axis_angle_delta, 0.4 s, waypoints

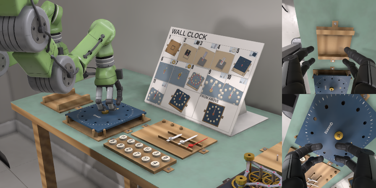R 445 3 56, 2 -4 -100, 81 59 0, 28, tips 18 -22 131, 18 22 131, -18 22 131, -18 -22 130. L 426 306 93, 0 0 -100, 100 0 0, 80, tips 18 48 147, 18 -48 147, -18 -48 146, -18 48 146. Base. Camera -297 -1075 588, 59 73 -35, 76 -64 -6

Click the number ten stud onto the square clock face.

right position: -1.3 -4.1 0.1; rotation: -0.06 -0.08 0.99 26.5; gripper: 2.8; thumb: 0.0 0.0 0.0; index: 0.0 0.0 0.0; middle: 0.0 0.0 0.0; ring: 0.0 0.0 0.0
left position: 0.0 0.0 0.0; rotation: 0.33 -0.60 -0.73 0.2; gripper: 8.0; thumb: 0.0 0.0 0.0; index: 0.0 0.0 0.0; middle: 0.0 0.0 0.0; ring: 0.0 0.0 0.0
base: 0.0 0.0 0.0
